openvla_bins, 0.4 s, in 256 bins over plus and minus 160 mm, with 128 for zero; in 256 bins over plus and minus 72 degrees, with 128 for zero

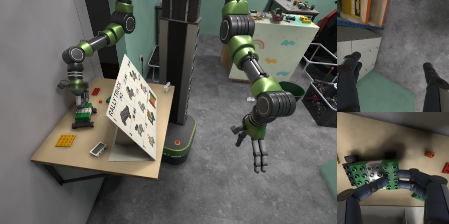R -418 -35 894, -5 73 68, -15 -68 72, 15, tips 0 -17 129, 12 15 131, -12 15 130. L 293 157 660, 1 92 40, -14 -39 91, 126, tips 0 75 145, 12 -74 147, -12 -74 147. Base. Camera 662, 4 -73 -69

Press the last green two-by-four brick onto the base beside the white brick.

129 133 136 128 128 128 0 128 128 128 128 128 128 128 128 128 128 128 128 128 128 128 255 128 128 128 128 128 128 128 128 128 128 128 128
